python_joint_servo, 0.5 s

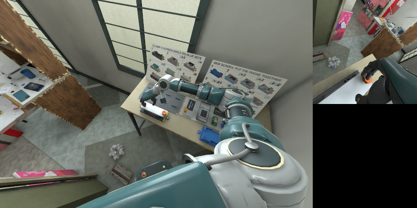R joints 48 48 -67 97 83 -52 -36, 501 -100 84, 0 -1 -100, 31 95 -1, 42, tips 14 18 124, 24 75 126, 7 75 125, -10 40 64, -22 40 58. Torso joints 838. Base. Head -18 57. Camera 120 -27 692, 51 -17 -84, -32 -95 0
arm.servo_j([0.832, 0.846, -1.168, 1.688, 1.442, -0.901, -0.625])
arm.gripper.move(0.042)
arm.move_thumb(0.014, 0.018, 0.124)
arm.move_index(0.024, 0.075, 0.126)
arm.move_middle(0.007, 0.075, 0.125)
arm.move_ring(-0.010, 0.040, 0.064)
arm.move_little(-0.022, 0.040, 0.058)
torso.move(0.838)
base.move(0.000, 0.000, 0.000)
head.move(-0.321, 1.000)

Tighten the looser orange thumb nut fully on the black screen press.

arm.servo_j([0.900, 0.633, -1.173, 1.377, 1.623, -1.088, -1.097])
arm.move_thumb(0.014, 0.018, 0.125)
arm.move_ring(-0.010, 0.040, 0.066)
arm.move_little(-0.021, 0.039, 0.059)
